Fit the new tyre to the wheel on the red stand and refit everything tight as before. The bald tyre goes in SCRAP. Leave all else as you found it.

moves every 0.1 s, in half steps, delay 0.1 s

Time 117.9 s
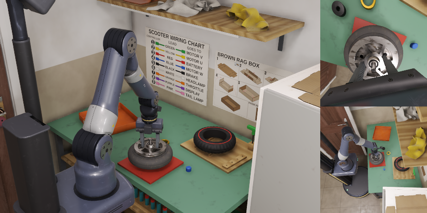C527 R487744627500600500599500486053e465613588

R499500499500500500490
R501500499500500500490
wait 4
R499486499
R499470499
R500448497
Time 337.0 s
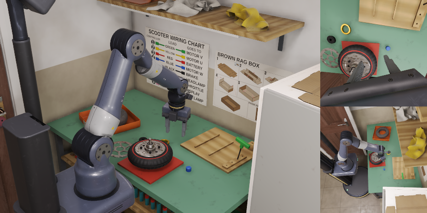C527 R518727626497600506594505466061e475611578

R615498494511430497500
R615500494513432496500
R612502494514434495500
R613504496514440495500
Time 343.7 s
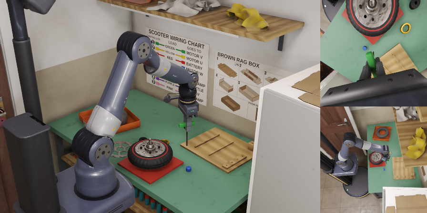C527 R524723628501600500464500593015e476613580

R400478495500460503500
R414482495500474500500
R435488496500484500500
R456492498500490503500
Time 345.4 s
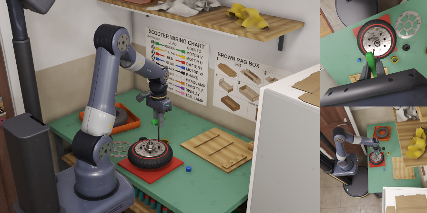C527 R497719628500600500432500574015e461605574

R500522500501500499500
R500520497
R500514497
R500508497
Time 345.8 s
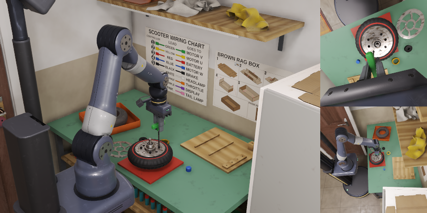C527 R497724628500600500432500574015e462607576

hold
hold
R501502499500546500500
R501502499500592500500
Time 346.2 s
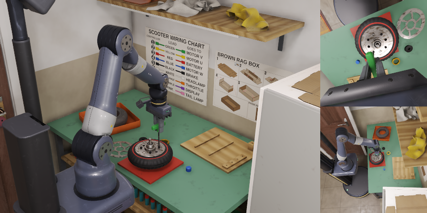C527 R497725628500600500432500574015e463607577

R500502497500608500500
R500502497500612500500
R500502497500612500500
R500502497501612501500
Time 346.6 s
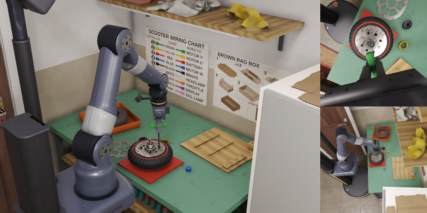C527 R497725628500600500501500600015e463607577

R500502497501612501500
R500502497500612500500
R499502499500612500500
R499502499501612499500
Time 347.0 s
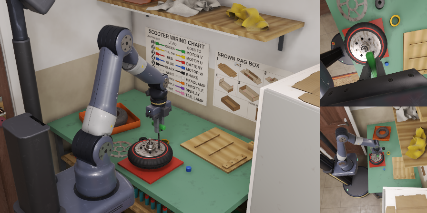C527 R497725628500600500574500567015e463607577

R499502499503612500500
R499502499501612501500
R499502499501610501500
R499502499501614501500
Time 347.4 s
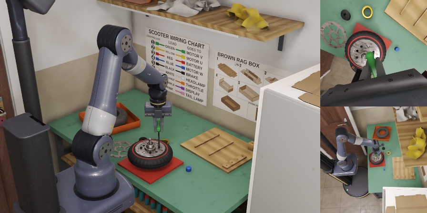C527 R497725627500600500600500491015e462607577

R499502499501612501500
R500502500500612500500
R500502500500614500500
R500502500500612500500
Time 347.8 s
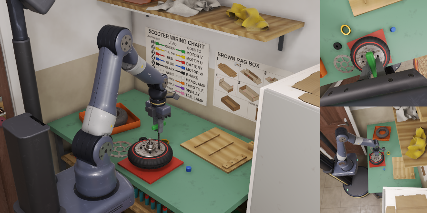C527 R496725628500600500560500420015e462607577

R500502500503612500500
R500502500501612499500
R500502500501612499500
R503502500501614501500
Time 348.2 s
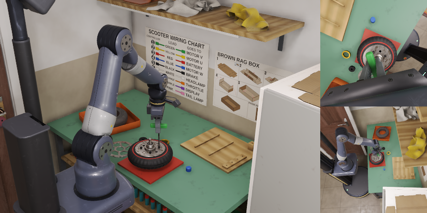C527 R496725628500600500481500402015e462607577

R503502500501614501500
R501502499500612500500
R501502499501612499500
R501502499501612499500
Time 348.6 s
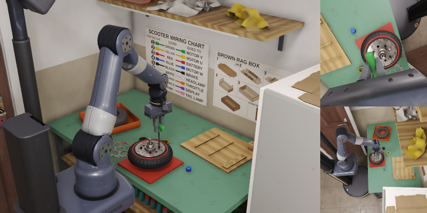C527 R496725628500600500414500449015e463607577

R501502499500612500500
R501502499500606500500
R501502499500564500500
R500502497501522499500
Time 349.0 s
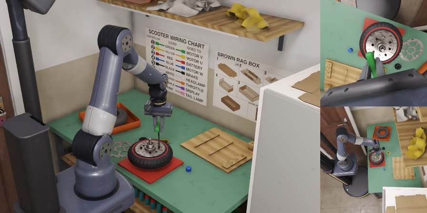C527 R497725628500600500404500528015e463607577

hold
hold
R501494499500496500500
R501488499500482500500
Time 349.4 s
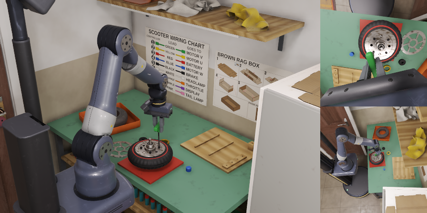C527 R497725628501600500407501537015e462607577

R500488497500442500500
R499494499500404500500
R499498499499388501500
R499500499499386499500
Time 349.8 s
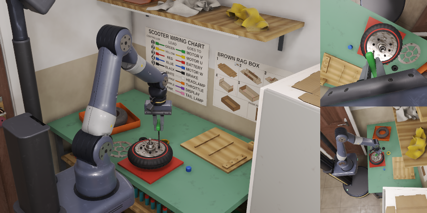C527 R497723628501600500400501496015e462606576

R499500496500384500500
R499498496500382500500
R500498497500384500500
R499500499499382499500
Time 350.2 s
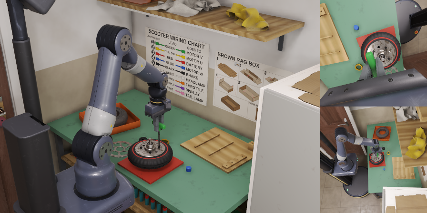C527 R496723628500600500438500422015e462606576

R500500497499382499500
R500498497499384501500
R500498497499384501500
R500500497500382500500
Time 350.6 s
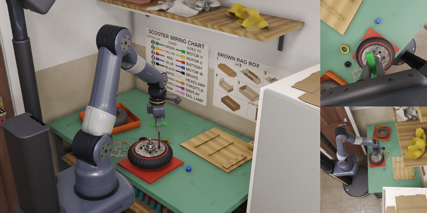C527 R496723628500600500521500402015e462606576

R501500496500382500500
R501498496499382499500
R501498499499382499500
R501498499500382500500
